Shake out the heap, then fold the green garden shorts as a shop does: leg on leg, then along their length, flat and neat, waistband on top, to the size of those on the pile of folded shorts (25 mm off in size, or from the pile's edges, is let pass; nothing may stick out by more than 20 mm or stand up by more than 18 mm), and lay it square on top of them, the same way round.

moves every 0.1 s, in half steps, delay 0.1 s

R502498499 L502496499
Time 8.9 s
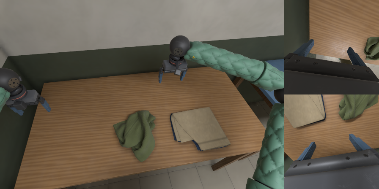C553 R545651390500600500402500483110e661616343 L381658342500600500598500517110e358635221

R500506492500498500500
R498522483500494500500
R494540474500488500500
R493558463500484500500
R492566459500482500500e503530513
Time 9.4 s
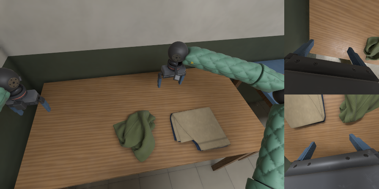C553 R543658386501600500403500476110e662618344 L381658342500600500598500517110e358635221

R490572456500480502500e499530514
R488566456500480502500e496530516
R489570454500480500500e494532517
R488568458500482500500
R488568458500482500500
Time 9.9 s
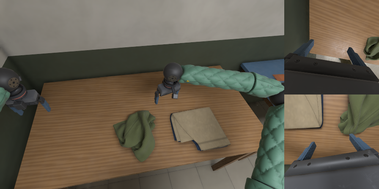C553 R540678375500600500409500459110e664625346 L381658342500600500598500517110e358635221

R490570456500482500500
R490570456500480502500e489534518
R491560463500482502500
R493544469500488500500 L503496497
R497524481500494500500
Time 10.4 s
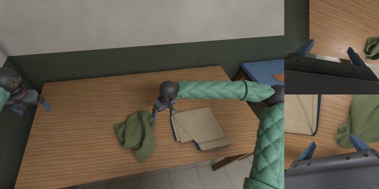C553 R537697364500600500417500444110e662635351 L381658342500600500598500517110e358635221

R500508492
hold
hold
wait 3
R503494497
hold
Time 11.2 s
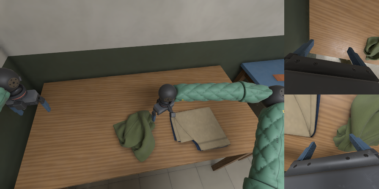C553 R536698363500600500418500443110e662635351 L381658342500600500598500517110e358635221

hold
R502498499500500500460 L507498498500500500460
R501498496499500504460 L521502499500504500460
R500500492496502507460 L540506497500506500460
R501500488493506511460 L565514497500510500460
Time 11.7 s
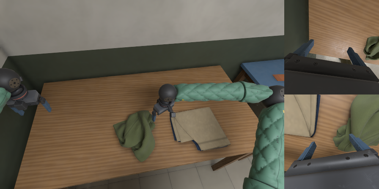C553 R536698362499600500418499443098e663636351 L382659342500600500599500516102e358635222

R501500486493508513460 L581520497500514500480e507488522
R499502485492510515473 L590524495500516500500e507486522
R498504485492510515500 L588522495500516500500e508484527
R498502485492508515500 L586522494500514500500e509482531
R498504483492508515500 L586526494500514500500e509482531
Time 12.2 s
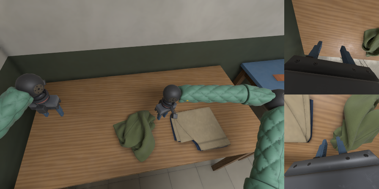C553 R536699359486599493415484450031e670642349 L405666341500600500600501502060e359632226

R498506483492508517500 L586528493500516498500e510482533
R496506483492508517500 L588528493500516498500e512480536
R498506485492510515500 L586526493500514500500e515478541
R498504485492510515500 L584526492500514500500e516478543
R496506483492508515500 L587528491500516498500e518478546
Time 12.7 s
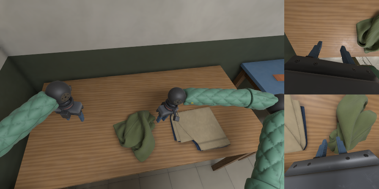C553 R534701355473596488414470458031e675647347 L426673340499600500599501490060e361628232

R496506483492508517500 L587530491500516498500e519478548
R496506483493510519500 L585528490500516500500e519478550
R496506484493512519500 L583528490500518500500e522478553
R496508484493512521500 L583532488500520500500e523478555
R494508484494512523500 L583534488500520498500e526480560
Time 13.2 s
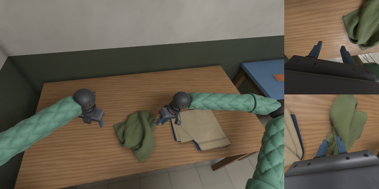C553 R533704351455588484417453470031e683656343 L451683338499600500596501473060e367620246

R494510484495512521500 L581532487500518498500e528482561
R494510484495512521500 L582532485500518500500e530482563
R494512482495512521500 L580534485500518500500e535484568
R494510484495512521500 L580534487500518500500e537484569
R497508487494510517500 L563528489500514498500e531490557
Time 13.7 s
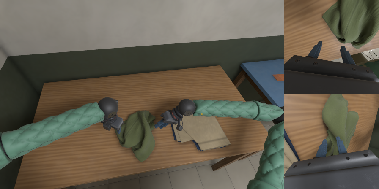C553 R531707347438578486425437481031e690663340 L471692335499600500591501457060e374616258

R496506491497508514500 L546520489500512498500
L522508493
hold
R499496498500500500500
hold
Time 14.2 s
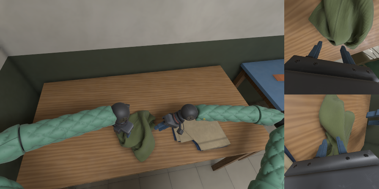C553 R530709345430571488430429487031e693667337 L481697333500600500587500450060e378614266

R500498498 L500498498
hold
R500500498 L501496496
hold
L501496496
hold
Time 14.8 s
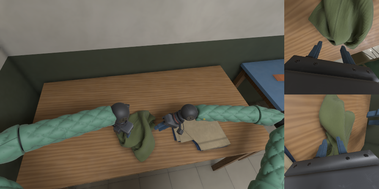C553 R530709345430571488430429487031e693667337 L481697333500600500587500450060e378614266

hold
hold
R492518498
R486538499e480516516
R484548498e482520516
R486542499e482522514 Le504498509
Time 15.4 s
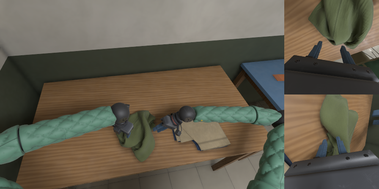C553 R528716345430571488430429487031e691669339 L481697333500600500587500450060e378614266

R492524498
hold
hold
hold
hold
hold
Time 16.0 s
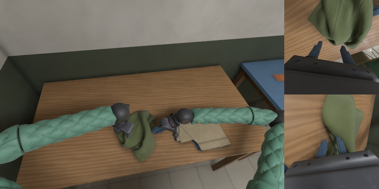C553 R526720345430571488430429487031e690671340 L481697333500600500587500450060e378613266

R499498498
R499502498
R500504498
R500506498500502500500
R500508498
R500510498
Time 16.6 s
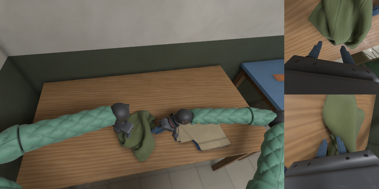C553 R526721345430571488430429488031e689672340 L481697333500600500587500450060e378613266

R500510498
R499506498
R500498498
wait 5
R494498499
R486498497
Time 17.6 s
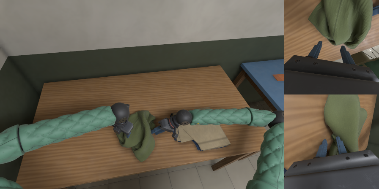C553 R526723345430571488430429488031e689672341 L481697333500600500587500450060e378613266

R481498495
R475496494
R473496493
R475496494
R475498494
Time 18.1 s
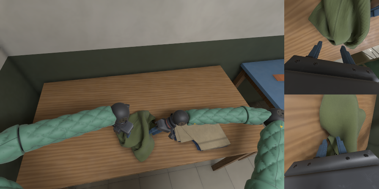C553 R520723344430571488430429488031e683672345 L481697333500600500587500450060e378613266

R475498494
R481496495
R487496495
hold
R499498498e497500503
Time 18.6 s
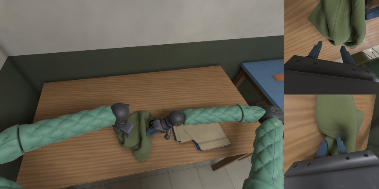C553 R515722343430571488430429488031e679672348 L481697333500600500587500450060e378613266

Re493502502
hold
hold
hold
hold
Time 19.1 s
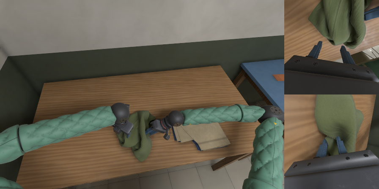C553 R515722343430571488430429488031e679672348 L481697333500600500587500450060e378613266

R502498499499500496500 L489490495499496496520
R504500499500500492500 L475480494496490491500
R504500499503498486500 L459468492494484484500
R504500499503498480500 L447460491493480480500
R504500499503500478500 L441460489491480477500e455548433
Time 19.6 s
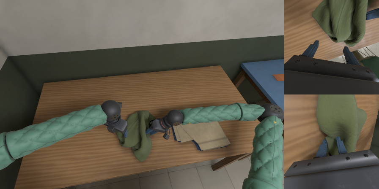C553 R516723344438577488424437487031e675668350 L473691332511599497591488460080e370620254

R506502501503500480500e469466517 L440462491491478477500e461546435
R506502501503500480500 L444464492491478477500e465548440
R506500500505500479500 L442462494491478477500e467550440
R506500500505500479500 L439466495494480476500e471554443
R506500500503500480500 L441468496496480476500e475552444
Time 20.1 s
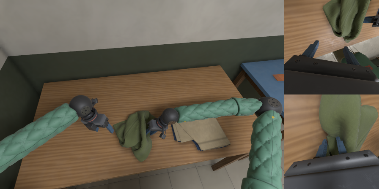C553 R517724344454589492413453485031e667658353 L456682330535594494591465480080e359635234

R506500501503500480500 L441468498498480477500e478552447
R504502499503500478500 L440468500498482475500e480554448
R502500499505500479500 L440470500498482473500e483552451
R500502498503500478500 L438470501500482473500e487552453
R500500500503500480500 L438470501500482475500e490544456
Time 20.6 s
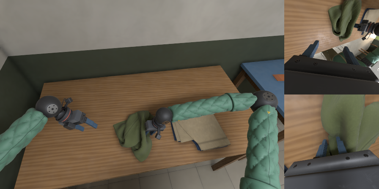C553 R518724344470595494406470483031e659651356 L441675330555584500583445495080e355647220

R500502498503500478500 L435470505500480473500
R500500498505500479500 L437472505500480473500
R498500500505500481500 L437476505498482475500
R498502500502500484500 L448480504499486479500
R499500498501500488500 L466486504499490485500
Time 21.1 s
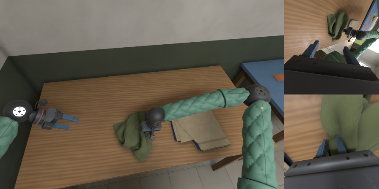C553 R517725344489599498402489483030e647644359 L423668332573568510567427509080e352660208

L483490502500494494500
hold
hold
hold
hold
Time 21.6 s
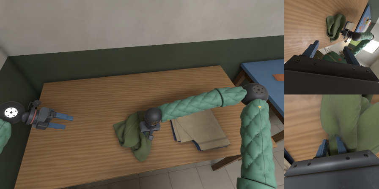C553 R517725344493600498402493483030e643642360 L419667332575565513564424511080e352663205

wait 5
R502502499
hold
hold
R500502498
hold
hold
hold
R502502500
hold
hold
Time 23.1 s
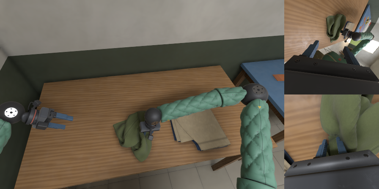C553 R517726344493600498402492483030e643642360 L419667332575565513564424511080e352663205

R500502498
R500502498502500499497
hold
R502502499500500500500
R502502499500500500497
hold
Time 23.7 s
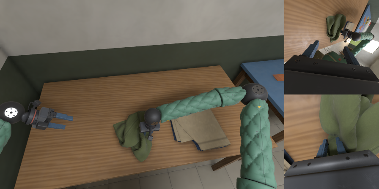C553 R517726344493600498402493483027e643642360 L419667332575565513564424511080e352663205

R502502499500498500497
hold
R502502499500500500497
hold
R502502499500500500497
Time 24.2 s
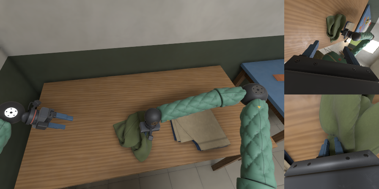C553 R517726344493600498402493482019e643642360 L419667332575565513564424511080e352663205

hold
R502502499500500500497
hold
R502502499500500500497
hold
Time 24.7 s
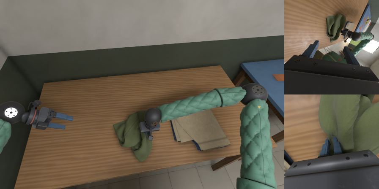C553 R517726344493600498402493482014e643643360 L419667332575565513564424511080e352663205

R502504499500500500497
hold
R502502499500500500497
hold
hold
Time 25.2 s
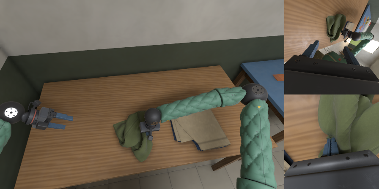C553 R517726344493600498402493483002e643643360 L419667332575565513564424511080e352663205

hold
hold
R502502499502500500508
hold
R502504499500500500500
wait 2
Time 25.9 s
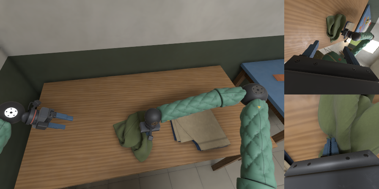C553 R517726344493600498402493483003e643643360 L419667332575565513564424511080e352663205

R500502498
hold
hold
R502504499
hold
R502502499
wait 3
R502502499500500500490
hold
hold
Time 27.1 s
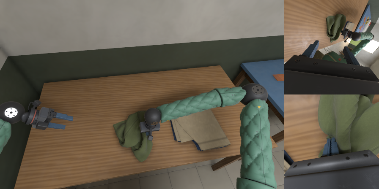C553 R517726344493600498402493483002e643643360 L419667332575565513564424511080e352663205

R502500499
R502488500
R503472503501500502500
R502450507
R502432509499500504500
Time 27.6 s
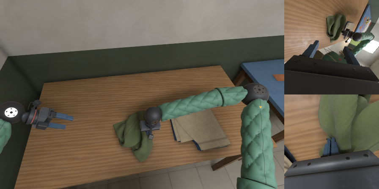C553 R517722345493600498402492483002e644642359 L419667332575565513564424511080e352663205

R502426509499500504500e509472490
R500428510501500504500e507468489
R497428512501500504500
R497430514499500506500
R495432513498500508500
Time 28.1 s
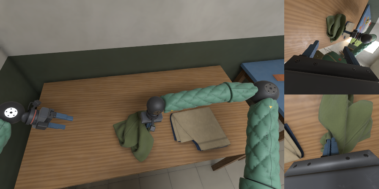C553 R516701349488599498402488483002e648633356 L419667332575565513564424511080e352663205

R490430514500500510500
R488430516500500510500e501486496
R485430517498500510500e497486497
R483432518498500510500e494488499
R483434518500500510500
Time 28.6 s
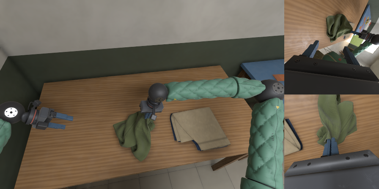C553 R512683354480598496404479483002e650628353 L419667332575565513564424511080e352663205

R481432518500500510500
R481430518498500510500
R481432520498500510500e483490502
R479432519500500510500e481488501
R479432518500500510500e479490503
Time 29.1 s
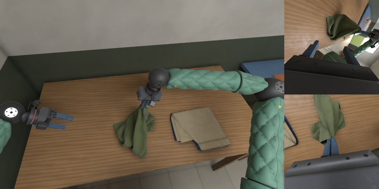C553 R507667359472596495406472483002e648625353 L419667332575565513564424511080e352663205

R480432516500500510500e479492503
R480428516500500510500e477488502
R482432516500500510500
R482428516500500510500
R482430514498500510500
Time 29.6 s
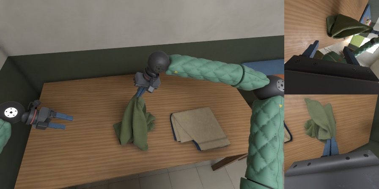C553 R501649364464593494408464483002e644621352 L419667332575565513564424511080e352663205

R483430512497500512500e477490502
R485430513499500512500
R485430513500500510500
R483428512500500510500
R483430512500502510500
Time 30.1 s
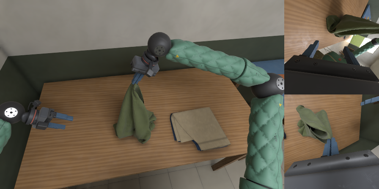C553 R495630368456589492412455484002e640617352 L419667332575565513564424511080e352663205

R483428512499502512500e471488501
R483428512497500512500e469486501
R483428510497500512500
R483428510500500510500
R483430510500500510500
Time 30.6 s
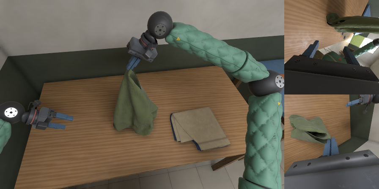C553 R489610372447584490417446485002e633612351 L419667332575565513564424511080e352663205

R481426510499500512500
R483428510499500512500e463484499
R483426510499500512500
R484428508500500510500
R486442507498500508500
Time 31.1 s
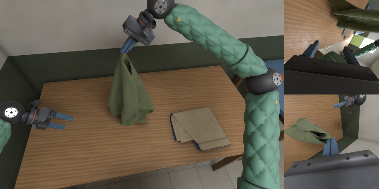C553 R483591375439579489423438486002e625607350 L419667332575565513564424511080e352663205

R493460504499500506500
R498476501
hold
hold
hold
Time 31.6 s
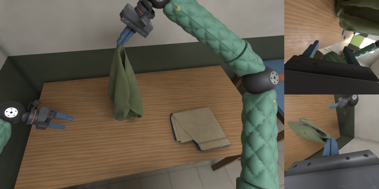C553 R482586376437577489424436486002e622605349 L419667332575565513564424511080e352663205

R503496497500500502500
hold
hold
R504496499
hold
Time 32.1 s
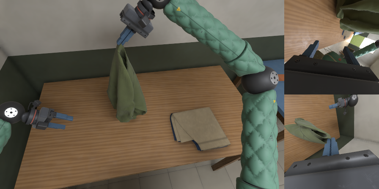C553 R482586376437577488424436486002e622606350 L419667332575565513564424511080e352663205

hold
hold
hold
hold
hold
